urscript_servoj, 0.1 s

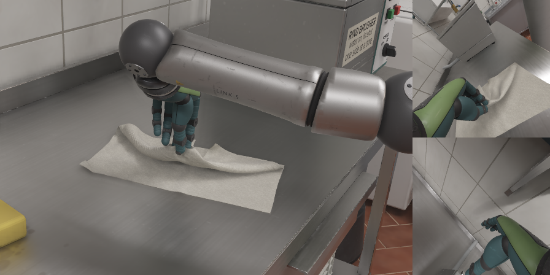R joints 98 16 -68 73 -120 93 -130, 663 -40 1239, 0 0 -100, 100 2 0, 96, tips 15 -12 123, 21 106 124, 4 106 125, -13 107 122, -28 104 102. L joints 41 50 -30 72 99 -92 -84, 531 362 922, 1 -9 -100, 1 100 -9, 0, tips 15 -39 125, 22 -52 126, 4 -49 126, -13 -47 121, -27 -49 109. Camera 288 1147 1313, 23 -88 -42, -96 -28 7
servoj([1.7074, 0.2779, -1.1919, 1.2805, -2.0943, 1.6173, -2.2645]) # right
rq_move(0) # right
set_thumb([0.015, -0.012, 0.123]) # right
set_index([0.021, 0.106, 0.124]) # right
set_middle([0.004, 0.106, 0.125]) # right
set_ring([-0.013, 0.107, 0.122]) # right
set_little([-0.028, 0.104, 0.102]) # right
servoj([0.7243, 0.8783, -0.5290, 1.2507, 1.7305, -1.6143, -1.4575]) # left
rq_move(255) # left
set_thumb([0.015, -0.039, 0.125]) # left
set_index([0.022, -0.052, 0.126]) # left
set_middle([0.004, -0.049, 0.126]) # left
set_ring([-0.013, -0.047, 0.121]) # left
set_little([-0.027, -0.049, 0.109]) # left

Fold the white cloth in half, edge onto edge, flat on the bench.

servoj([1.7075, 0.2776, -1.1921, 1.2797, -2.0942, 1.6173, -2.2651]) # right
servoj([0.7099, 0.8648, -0.5296, 1.1903, 1.7251, -1.6084, -1.5191]) # left
set_thumb([0.016, -0.054, 0.120]) # left
set_index([0.021, -0.042, 0.123]) # left
set_middle([0.005, -0.043, 0.123]) # left
set_ring([-0.013, -0.048, 0.122]) # left
